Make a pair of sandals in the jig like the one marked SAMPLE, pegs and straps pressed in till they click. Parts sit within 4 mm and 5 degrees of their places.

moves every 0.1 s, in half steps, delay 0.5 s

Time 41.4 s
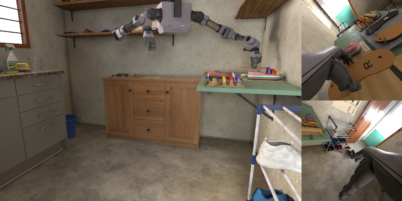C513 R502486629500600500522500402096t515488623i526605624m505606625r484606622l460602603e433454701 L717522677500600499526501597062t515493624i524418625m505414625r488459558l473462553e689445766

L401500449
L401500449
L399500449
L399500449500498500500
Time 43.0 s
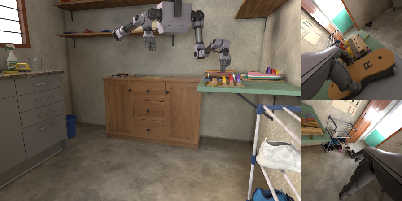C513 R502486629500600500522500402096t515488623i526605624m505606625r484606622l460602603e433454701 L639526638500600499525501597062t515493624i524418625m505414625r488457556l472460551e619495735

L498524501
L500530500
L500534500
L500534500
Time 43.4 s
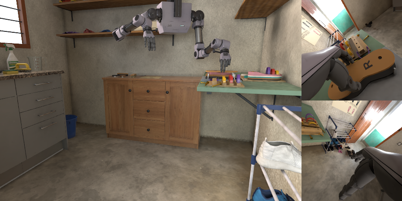C513 R502486629500600500522500402096t515488623i526605624m505606625r484606622l460602603e433454701 L639526638500600498525502597062t515493624i524418625m505414625r488457556l472460551e618495735

L500530500
L500520500
L501512502
hold
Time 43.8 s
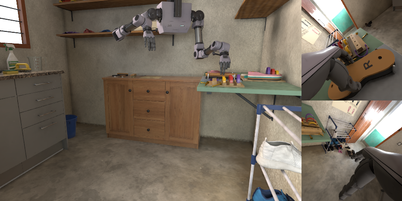C513 R502486629500600500522500402096t515488623i526605624m505606625r484606622l460602603e433454701 L639533638500600499525501597062t515493624i524418625m505414625r488457556l472460551e618495736

hold
L500500500
Lt501487500i500506500m500507500
Lt500496500i500502500m500502500
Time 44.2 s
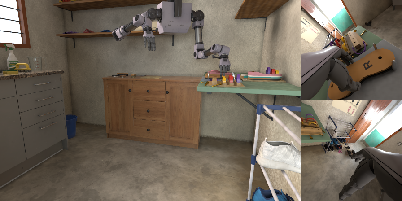C513 R502486629500600500522500402096t515488623i526605624m505606625r484606622l460602603e433454701 L639537638500600499525502597062t515493624i524418625m505414625r488457556l472460551e618495736

Lt500501500i500499500m500499500
hold
Li500499500m500499500
Lt500501500i500499500m500499500
Lt500503500i500497500m500497500
Lt500505500i501493500m500495500r500501503l500501502
Lt500503500m500497500r500501505l501502505
Lt501500500r500501505l501502506
L500496500t500499500r500501505l500501505
L500476500t500499500i500499500r500501504l500500504
L503454501r500502504
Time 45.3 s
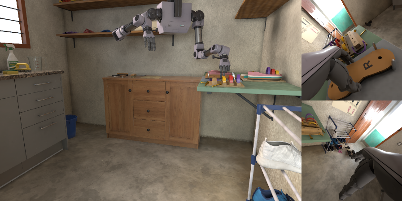C513 R502486629500600500522500402096t515488623i526605624m505606625r484606622l460602603e433454701 L639538638500600498525502597069t515497624i524415626m505411625r488457556l472460551e617495736

L518440504
L537436509
L565458518r500500501
L589486525
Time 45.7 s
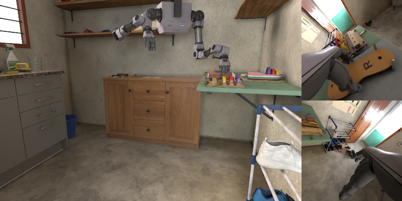C513 R502486629500600500522500402096t515488623i526605624m505606625r484606622l460602603e433454701 L639537638500600499525501597075t515498624i524409626m505408625r488459562l473462557e617495736

L601500530
L601502530
L601500530
L602500529
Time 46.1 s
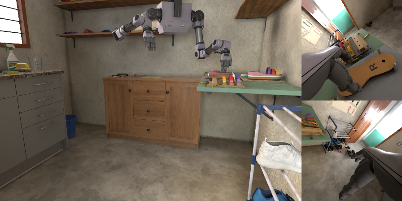C513 R502486629500600500522500402096t515488623i526605624m505606625r484606622l460602603e433454701 L642525639500600498525502597075t515498624i525409626m505408625r489460565l473462559e623494736

L600500528
L598500528
L599500530
L599500530
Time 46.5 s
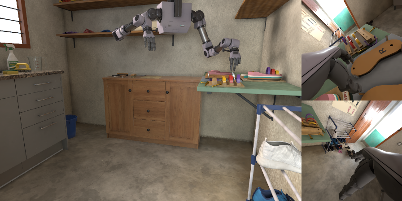C513 R502486629500600500522500402096t515488623i526605624m505606625r484606622l460602603e433454701 L663524645500600499525501597075t515498624i525409626m505408625r489460566l473462559e647489744

L601500530
L602500529
L600500528
L593502526
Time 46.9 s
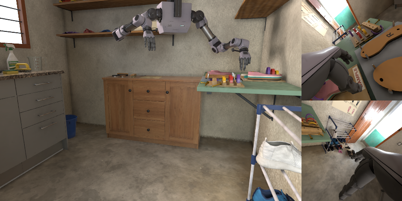C513 R502486629500600500522500402096t515488623i526605624m505606625r484606622l460602603e433454701 L685524652500600499525501597075t515498624i525409626m505408625r489460566l473462559e666477751

L568516520
L542528513
L515522506
L503508501
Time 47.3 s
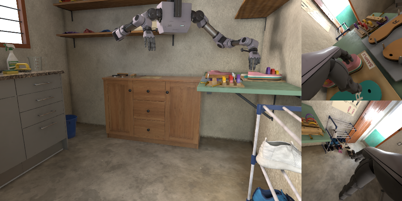C513 R502486629500600500522500402096t515488623i526605624m505606625r484606622l460602603e433454701 L707524658499600498525502597075t515498624i525409626m505408625r489460566l473462559e678466752

hold
hold
L498518501t500499500i500501500m500501500
L500536500
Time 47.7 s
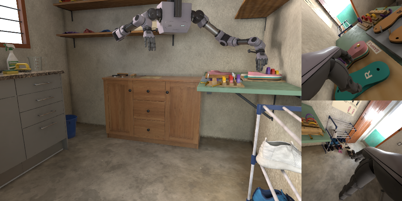C513 R502486629500600500522500402096t515488623i526605624m505606625r484606622l460602603e433454701 L723527663499600498525502597075t515498624i525409626m505408625r489460566l473462559e680462746

L499542498
L499540498
L500534500
L500526500
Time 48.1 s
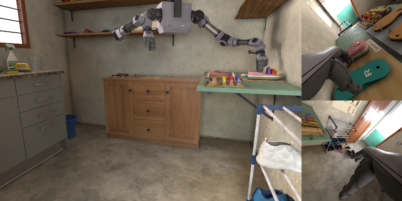C513 R502486629500600500522500402096t515488623i526605624m505606625r484606622l460602603e433454701 L724528663500600498525502597075t515498624i525409626m505408625r489460566l473462559e680463746

L500514500
hold
hold
Lt500498500i500501500m500502500
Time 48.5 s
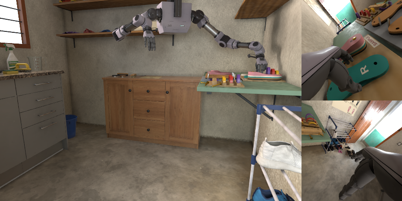C513 R502486629500600500522500402096t515488623i526605624m505606625r484606622l460602603e433454701 L723537663499600498525502597073t515498624i524410626m505409625r489460566l473462559e677466741

Lt500494500i500504500m500505500
Lt500491500i499508500m500508500
Lt500489500i499510500m500510500
Lt500494500i499511500m500511500
Lt500502500i499511500m500501500
Lt500499500i500500499m500501499
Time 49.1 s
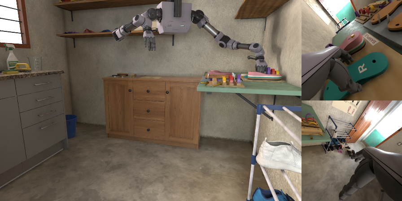C513 R502486629500600500522500402096t515488623i526605624m505606625r484606622l460602603e433454701 L723540663500600499525502597073t515497624i524410626m505409625r489460566l473462559e676467739

Lt501490500i500499500m500502499r500500499l500500499
Lt501482499i500501500m500506499r500500497l500500497
Lt501481498i500506499m500508498
L500496500t501484498i499508499m500509498r500500497
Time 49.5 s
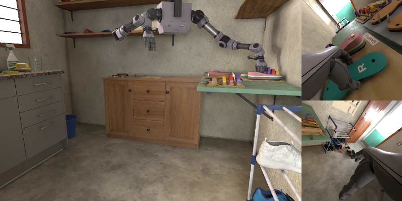C513 R502486629500600500522500402096t515488623i526605624m505606625r484606622l460602603e433454701 L723540663500600499525502597056t515490624i523420626m505418626r489460566l473462559e676467739

L500472500t501484498i499509499m500511498r500500497l500500498
L497444499l500500498
L479426494r500500497l500500498
L452424489t501483498r500499497l500499498
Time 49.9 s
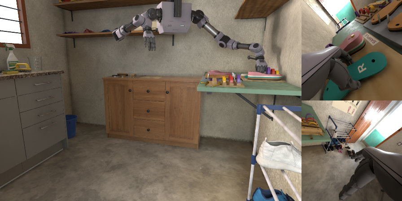C513 R502486629500600500522500402096t515488623i526605624m505606625r484606622l460602603e433454701 L723540663500600499525501597055t515489624i523420626m505417625r489460564l473462557e676467739

L422450482
L405482475r500499497l500499498
L396498472
L394500472
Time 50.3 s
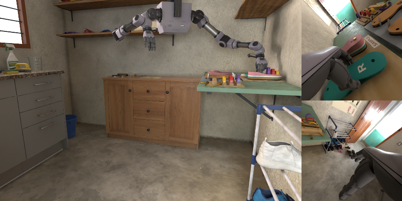C513 R502486629500600500522500402096t515488623i526605624m505606625r484606622l460602603e433454701 L723533663500600498525501597054t515489624i523421625m505418625r489460561l473462555e678465743

L396500473r500499499l500499499
L398500471
L398500473
L398500473
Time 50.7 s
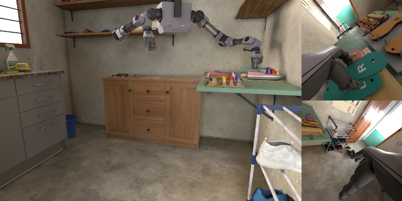C513 R502486629500600500522500402096t515488623i526605624m505606625r484606622l460602603e433454701 L705522658500600499525501597054t515489624i523421625m505418625r488459557l473461553e677467754

L398500473
L396500472
L398500471
L398500473
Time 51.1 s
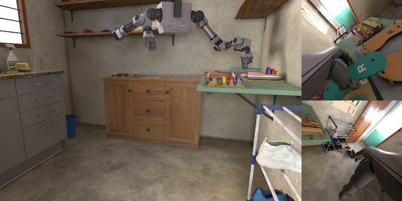C513 R502486629500600500522500402096t515488623i526605624m505606625r484606622l460602603e433454701 L682522652500600498525501597054t515489624i523421625m505418625r488458556l472460551e663479752

L396500472
L403504473
L429514482
L456526489
